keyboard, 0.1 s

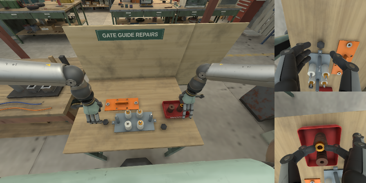R 323 616 377, 0 100 0, 6 0 -100, 21, tips 0 -21 128, 23 91 139, 0 17 129, -23 90 139. L -236 550 271, -1 100 -1, -5 1 100, 53, tips 0 36 145, 23 -34 147, 0 -35 147, -23 -35 147. Base. Camera 1521, 0 77 64, 100 0 0

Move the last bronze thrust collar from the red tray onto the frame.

R> a1 r7 x16 index 0 -2 1 middle 0 -1 0
